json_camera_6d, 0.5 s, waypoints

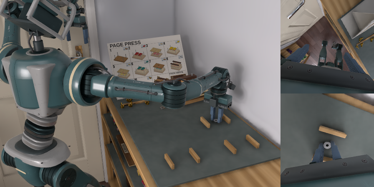R 337 111 1328, 4 90 43, 74 26 -62, 22. L -324 -276 1542, 4 90 43, 84 20 -50, 110. Base. Camera 708, -4 -90 -43
{"right": {"position": [0.337, 0.111, 1.328], "rotation": [0.672, -0.344, 0.656, 0.739, 0.261, -0.621], "gripper": 0.022}, "left": {"position": [-0.324, -0.276, 1.542], "rotation": [0.535, -0.382, 0.753, 0.844, 0.198, -0.499], "gripper": 0.110}, "base": [0.000, 0.000, 0.000]}

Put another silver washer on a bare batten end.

{"right": {"position": [0.356, -0.015, 1.244], "rotation": [0.956, -0.154, 0.248, 0.290, 0.399, -0.870], "gripper": 0.017}, "left": {"position": [-0.324, -0.276, 1.542], "rotation": [0.535, -0.382, 0.753, 0.844, 0.198, -0.499], "gripper": 0.110}, "base": [0.000, 0.000, 0.000]}
